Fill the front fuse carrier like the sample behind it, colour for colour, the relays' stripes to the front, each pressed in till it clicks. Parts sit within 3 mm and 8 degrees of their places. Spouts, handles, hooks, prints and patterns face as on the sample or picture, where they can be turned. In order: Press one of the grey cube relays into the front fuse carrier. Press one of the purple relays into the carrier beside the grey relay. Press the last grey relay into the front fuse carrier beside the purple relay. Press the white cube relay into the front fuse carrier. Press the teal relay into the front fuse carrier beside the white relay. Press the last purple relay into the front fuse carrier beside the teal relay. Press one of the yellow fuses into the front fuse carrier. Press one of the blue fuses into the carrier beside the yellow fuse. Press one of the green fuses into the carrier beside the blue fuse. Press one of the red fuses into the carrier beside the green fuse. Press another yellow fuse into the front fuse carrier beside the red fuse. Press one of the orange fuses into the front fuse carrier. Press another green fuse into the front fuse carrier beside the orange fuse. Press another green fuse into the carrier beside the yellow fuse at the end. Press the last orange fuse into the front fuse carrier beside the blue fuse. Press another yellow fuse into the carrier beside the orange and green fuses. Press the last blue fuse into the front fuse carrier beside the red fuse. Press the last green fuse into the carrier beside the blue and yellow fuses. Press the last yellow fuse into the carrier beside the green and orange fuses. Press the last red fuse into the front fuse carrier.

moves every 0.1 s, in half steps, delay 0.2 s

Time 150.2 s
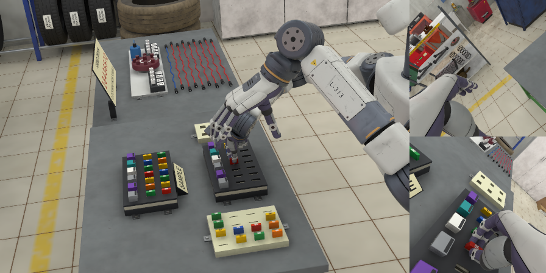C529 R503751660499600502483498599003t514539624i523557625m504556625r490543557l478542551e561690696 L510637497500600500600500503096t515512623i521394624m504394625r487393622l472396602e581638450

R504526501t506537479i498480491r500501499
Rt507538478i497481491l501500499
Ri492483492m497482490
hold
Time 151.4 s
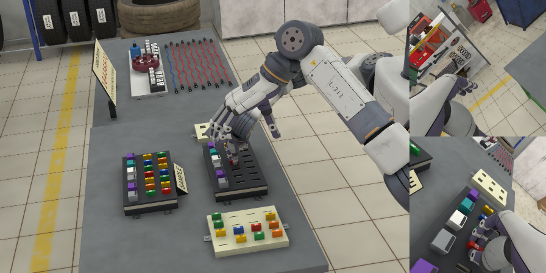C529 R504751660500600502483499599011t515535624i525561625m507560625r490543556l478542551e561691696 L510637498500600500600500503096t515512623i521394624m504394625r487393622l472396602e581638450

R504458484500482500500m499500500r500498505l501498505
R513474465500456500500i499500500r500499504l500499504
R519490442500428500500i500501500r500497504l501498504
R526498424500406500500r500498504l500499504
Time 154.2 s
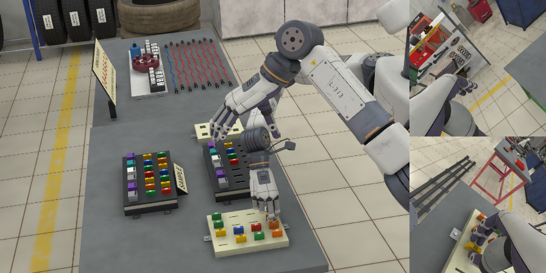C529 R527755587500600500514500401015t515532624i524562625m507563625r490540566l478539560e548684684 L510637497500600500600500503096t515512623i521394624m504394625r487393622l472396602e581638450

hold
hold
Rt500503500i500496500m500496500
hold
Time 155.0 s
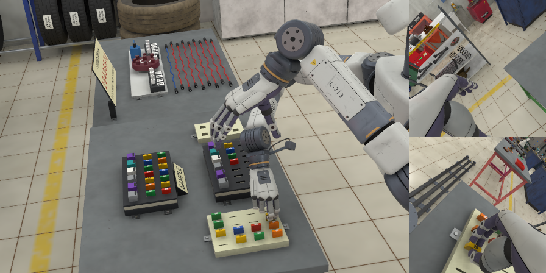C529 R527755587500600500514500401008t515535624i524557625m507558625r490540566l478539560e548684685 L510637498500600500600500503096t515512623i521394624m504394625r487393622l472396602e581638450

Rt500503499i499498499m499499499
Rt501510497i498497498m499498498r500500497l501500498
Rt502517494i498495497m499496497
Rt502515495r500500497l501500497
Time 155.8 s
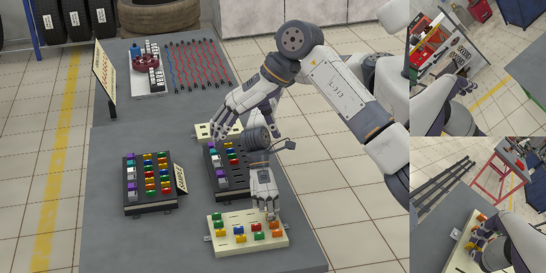C529 R527753587500600500514500401004t515537623i524556625m506556625r490540561l479539556e548682685 L510637498500600500600500503096t515512623i521394624m504394625r487393622l472396602e581638450

R490428530l500500498
R477444565r500501497l500501498
R464468600e554488557
R456488626499500499500e563494561
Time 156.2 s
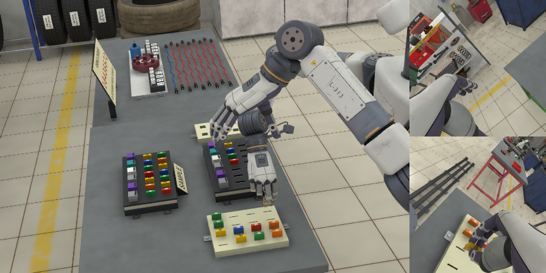C529 R525740593500600500514500401004t515536624i524555625m506556625r490540558l479539553e551677690 L510637497500600500600500503096t515512623i521394624m504394625r487393622l472396602e581638450

R451498636i498494498r499501499l500501499e563498555
R451502638497500500500e562504548
R450500637e549500536
R450500637i499493497r500501499l500501499e542498528
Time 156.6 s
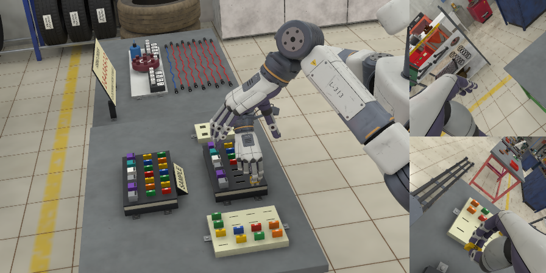C529 R516738619500600499514499401004t515537624i524556625m506556625r490541557l479541552e564676701 L510637498500600500600500503096t515512623i521394624m504394625r487393622l472396602e581639450

R453502631500500500500e530502518
R461506612e516500510
R470516583
R483532545
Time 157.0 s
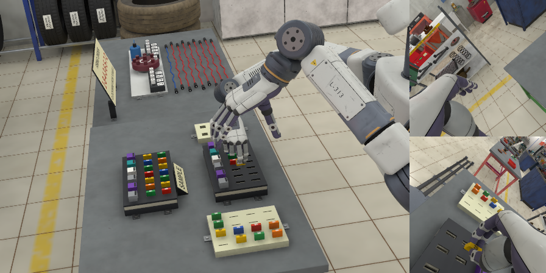C529 R506739646500600497514497401004t515537624i524556625m507556625r490542556l478542551e570676706 L510637498500600500600500503096t515512623i521394624m504394625r487393622l472396602e581638450

R494544517
R497542503
R500530500500500500500
R500516500
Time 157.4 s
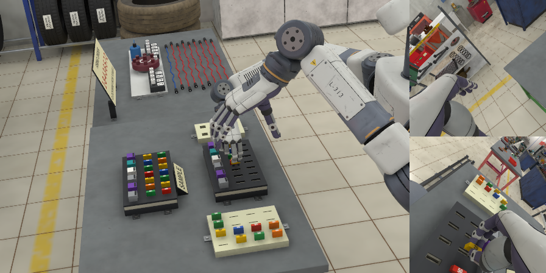C529 R505747650500600498514498401004t515537624i524556625m507556625r490542556l478542551e570679705 L510637497500600500600500503096t515512623i521394624m504394625r487393622l472396602e581638450

hold
hold
R500500497503502500500
R500502497504504501500
R501506499
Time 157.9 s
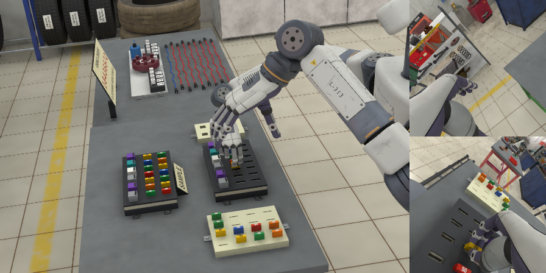C529 R505748650500600498513498401004t515537624i524556625m507556625r490542556l478542551e570679705 L510637498500600500600500503096t515512623i521394624m504394625r487393622l472396602e581638450

R500508500
R500510500
R500510500
R500508500
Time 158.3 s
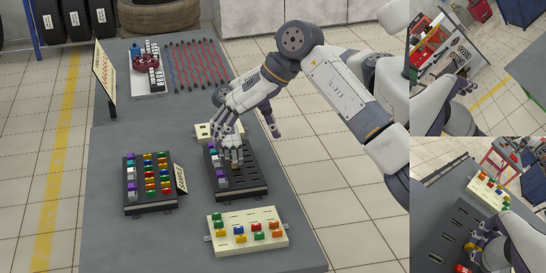C529 R505749650500600499512499401004t515537624i524556625m507556625r490542556l478542551e570680705 L510637498500600500600500503096t515512623i521394624m504394625r487393622l472396602e581638450

hold
hold
R501514501t502523490i497489495m499490495r500501501l500500501
R503524503t504535481i496482492m498483491
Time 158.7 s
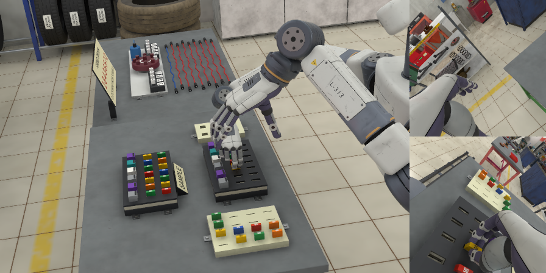C529 R505750650499600499512499401004t515537624i524555625m506556624r490542556l478542551e570680705 L510637497500600500600500503096t515512623i521394624m504394625r487393622l472396602e581638450

R503532503t505536480r500501500
R501534504i495481492m497482491
R503532506m495483491l501500499
hold
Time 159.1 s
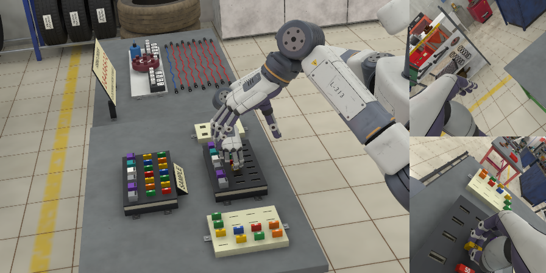C529 R505752650499600499512499401002t517538623i528555625m510555624r490543557l478542552e570681705 L511637497500600500600500503096t515512623i521394624m504394625r487393622l472396602e581638450

Ri498480490
hold
hold
R501518501t502519492i498490496m498491496
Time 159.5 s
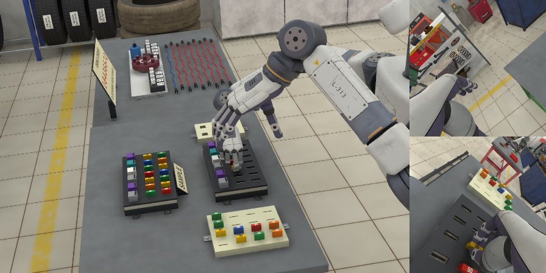C529 R505752650499600499512499401002t515538623i522555625m508556624r490543556l478542551e570681705 L511637497500600500600500503096t515512623i521394624m504394625r487393622l472396602e581639450

R501510501t499500500i498500500m499500500
R501504501t499498500i499502500m500502500
R500496500t500497500i499504500m501504500
R500480500
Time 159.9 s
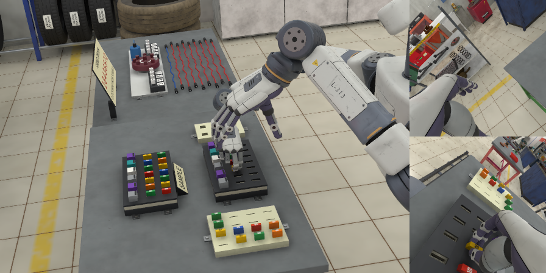C529 R505752650499600499512499401005t515536623i521556625m507557624r490543556l479542551e570681705 L510637497500600500600500503096t515512623i521394624m504394625r487393622l472396602e581639450

R501462499
R503454494i500502500m500501500l500500501e506478506
R504458484t500499500i501502500m499501500r500500503l500499501
R511472460t500498501m499501501r500498506l501498505
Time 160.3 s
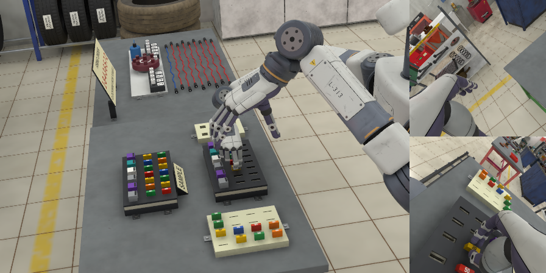C529 R505748650499600499512499401011t515534623i521560625m508560624r490543556l478542551e571679706 L510637498500600500600500503096t515512623i521394624m504394625r487393622l472396602e581638450

R521488431m499501501r500496505l500499504
R531498401500498500500t500498501i502501500r500498505l501498504
R539502380r500499504l501498503e469500480
R541500371l501499503e459494473
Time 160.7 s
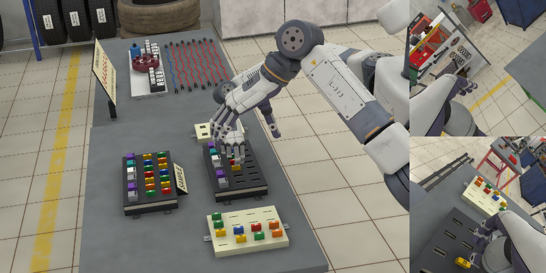C529 R508743641499600500512500401014t515532624i522561625m507562625r490540562l478540555e569678705 L510637498500600500600500503096t515512623i521394624m504394625r487393622l472396602e581638450

R543500370r500500502l500500502
R543500370
R541500371500498500500l500500501
R541500371e435498440
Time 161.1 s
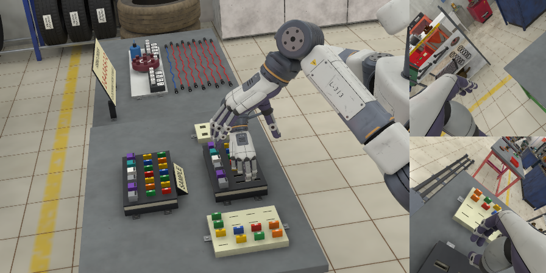C529 R516743616499600500513500401015t515531624i524562625m507562625r490540566l479539559e560677699 L510637497500600500600500503096t515512623i521394624m504394625r487393622l472396602e581638450

R541500371e434494433
R539500380e438498429
R533502397499500499500e447500432
R524514431
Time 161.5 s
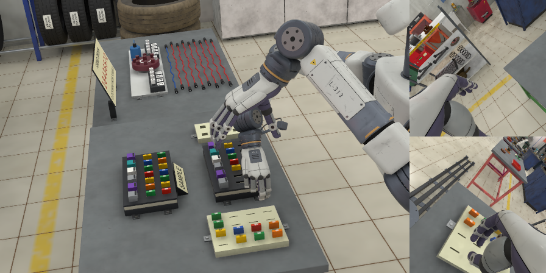C529 R525743588499600500514500401015t515531624i524562625m507562625r490540566l479539559e547677685 L510637498500600500600500503096t515512623i521394624m504394625r487393622l472396602e581638450

R514528460
R506544486
R503552497
R500546503
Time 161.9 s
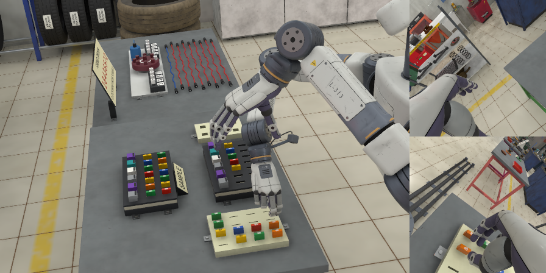C529 R529746577500600500514500401015t515531624i524562625m507562625r490540566l479539559e542679678 L510637497500600500600500503096t515512623i521394624m504394625r487393622l472396602e581638450

R500536500
R499518499
R500508500
hold
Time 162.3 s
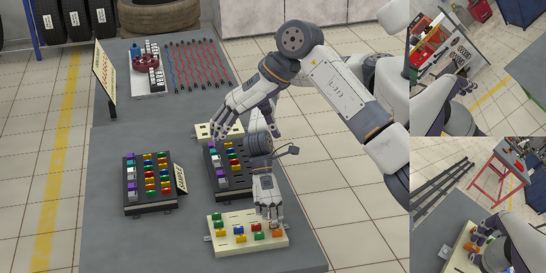C529 R529755577500600500514500401015t515531624i524562625m507562625r490540566l479539559e542684677 L510637498500600500600500503096t515512623i521394624m504394625r487393622l472396602e581638450

hold
Rt500504500i500496500m500495500
hold
Rt500504500i500495500m500495500
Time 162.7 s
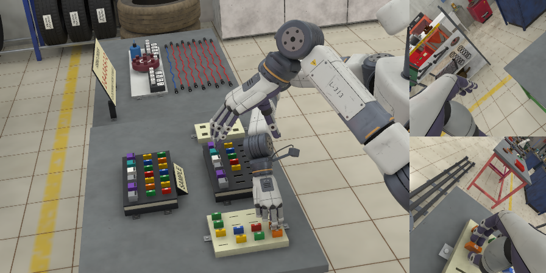C529 R529755578500600500514500401014t515532624i524561625m507561625r490540566l479539559e542684677 L510637498500600500600500503096t515512623i521394624m504394625r487393622l472396602e581639450

Rt500504500i500495500m500495500
Rt500499500i500495500m500494500
Rt501502499i500499499m500498499
Rt501510497i499498498m499497497r500500498l500501499
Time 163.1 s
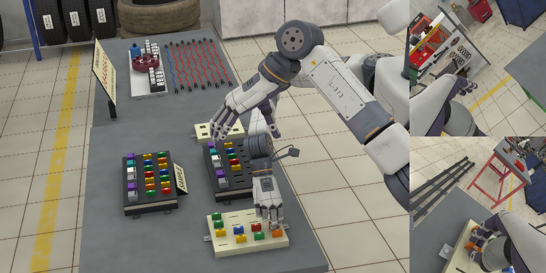C529 R529755578500600500514500401006t515534625i524556626m507555626r490540566l479539559e542684677 L510637498500600500600500503096t515512623i521394624m504394625r487393622l472396602e581639450

Rt502517495i499496498m499496497r500500497l501500497
R500490500t502517495i499494498m499494497r500500497l501500497
R500470500t501515495i498493498m499492497r500500497l501500497
R499448501t501514495i498492497m500492496r500500497e499468504
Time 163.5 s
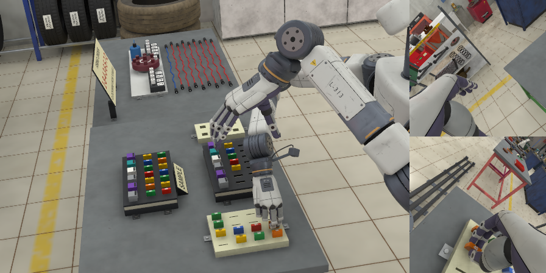C529 R529755578500600500514500401004t515537624i524557625m506556625r490540564l479539557e542684677 L510637498500600500600500503096t515512623i521394624m504394625r487393622l472396602e581639450

R497432506r500500497l500500498
R491432525r500500497l500500498
R483444551
R471464582r500501498l500501498
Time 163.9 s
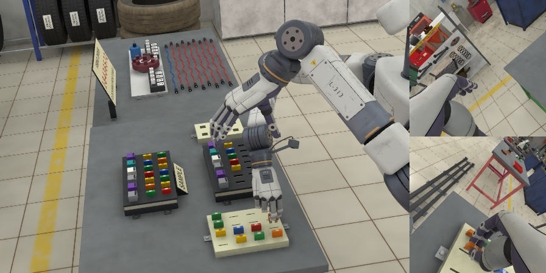C529 R528745578500600500514500401004t515537624i523556625m507556625r490540560l479539554e543677680 L510637497500600500600500503096t515512623i521394624m504394625r487393622l472396602e581638450

R461484606e555496567
R457496621e562502568
R456500626r499501498l500501499e562498562
R456502626499500499500e559500554
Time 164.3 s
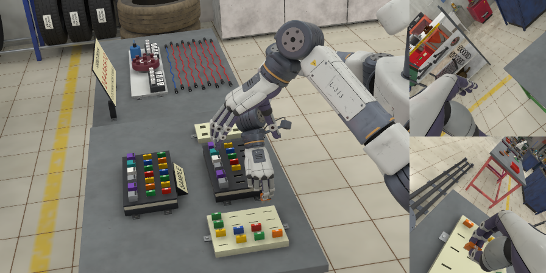C529 R522738595500600500514500401004t515537624i523556625m507556625r491541558l479540552e553676692 L510637498500600500600500503096t515512623i521394624m504394625r487393622l472396602e581638450

R454500624
R457502624r500502499l500501499
R457502621500500500500
R463504607
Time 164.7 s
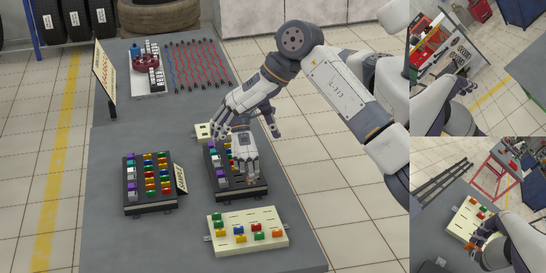C529 R513738623500600498514498401004t515537624i523556625m507556625r490542556l478541551e564676702 L510637498500600500600500503096t515512623i521394624m504394625r487393622l472396602e581638450

R471512582500500500500e516502510
R481522549e507500504
R491538523
R497542506
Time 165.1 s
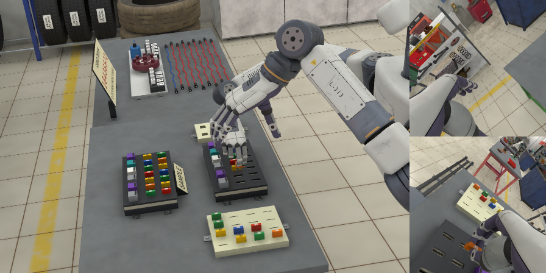C529 R507741640500600498514497401004t515537624i523556625m507556625r490543556l478542551e568677704 L510637498500600500600500503096t515512623i521394624m504394625r487393622l472396602e581638450

R500536500
R499522501
R500510500
hold
